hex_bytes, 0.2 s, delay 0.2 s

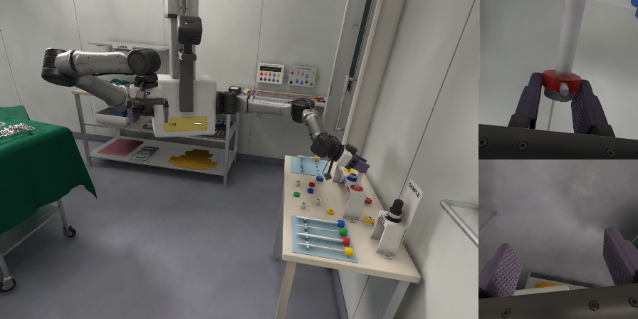R -271 280 850, 0 100 0, -94 0 -33, 94. L 505 438 937, 92 36 -15, 16 0 99, 36. Base. Camera 1464, 3 43 90, 100 -7 0

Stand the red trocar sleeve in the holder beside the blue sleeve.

80080080080080080000092C7FE871800800800FEF800800800
